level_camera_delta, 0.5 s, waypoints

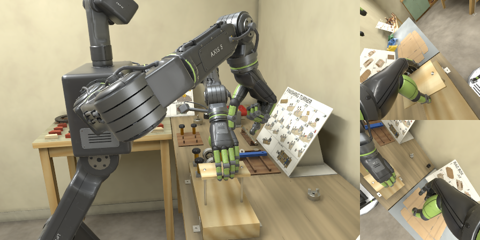R 136 238 693, -32 94 -12, 88 34 32, 26, tips 15 18 124, 15 75 126, 7 44 74, -10 40 66, -22 39 60. L 96 418 851, 2 100 1, -6 -1 100, 85, tips 15 3 125, 21 -97 125, 4 -97 125, -13 -97 121, -28 -93 108. Base. Camera 1407, -1 29 96, 100 5 0

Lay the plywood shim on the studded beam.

R500500500t500500500i500500500m500500500r500500500l500500500 L501550501500500500486t500483502i500510501m500504500r500503500 B500500500
